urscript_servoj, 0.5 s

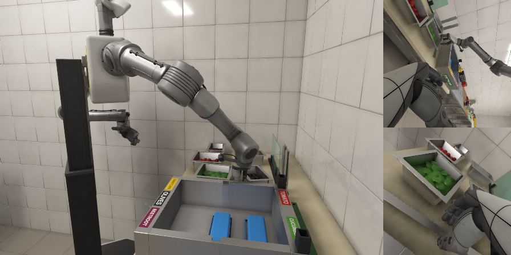R joints 23 76 -59 95 106 -31 -58, 470 -473 32, -4 -6 -100, 51 86 -7, 33, tips 15 26 134, 25 75 135, 7 75 136, -11 43 71. L joints -38 28 -33 138 87 -60 33, 100 -16 214, -55 -80 24, -68 59 43, 104, tips 9 10 133, 25 -112 135, 6 -113 135, -11 -113 131. Torso joints 904. Base. Camera -68 -1235 490, 40 89 -21, 91 -41 -1
servoj([0.3984, 1.3237, -1.0366, 1.6606, 1.8519, -0.5462, -1.0160]) # right
rq_move(175) # right
set_thumb([0.015, 0.026, 0.134]) # right
set_index([0.025, 0.075, 0.135]) # right
set_middle([0.007, 0.075, 0.136]) # right
set_ring([-0.011, 0.043, 0.071]) # right
servoj([-0.6681, 0.4879, -0.5783, 2.4151, 1.5115, -1.0459, 0.5803]) # left
rq_move(0) # left
set_thumb([0.009, 0.010, 0.133]) # left
set_index([0.025, -0.112, 0.135]) # left
set_middle([0.006, -0.113, 0.135]) # left
set_ring([-0.011, -0.113, 0.131]) # left
set_torso([0.904])
set_base([0.000, 0.000, 0.0000])

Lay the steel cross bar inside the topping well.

servoj([0.3992, 1.2826, -1.0554, 1.6091, 1.8627, -0.5327, -1.0537]) # right
rq_move(213) # right
set_thumb([0.016, 0.034, 0.134]) # right
set_index([0.025, 0.068, 0.135]) # right
set_middle([0.007, 0.064, 0.135]) # right
servoj([-0.6678, 0.4877, -0.5783, 2.4126, 1.5130, -1.0459, 0.5776]) # left
set_base([0.000, 0.000, -0.0005])
